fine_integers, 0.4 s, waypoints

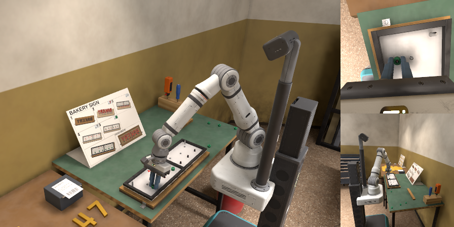R 289 497 870, 1 18 -98, 100 -4 0, 16. Base. Camera -340 1349 1762, 49 -74 -45, -82 -58 6
28900,49658,86977,-21760,-20820,-2046,1580,0,0,0

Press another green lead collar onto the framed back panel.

28905,49674,86959,-21820,-20846,-1905,2581,-5,8,-1
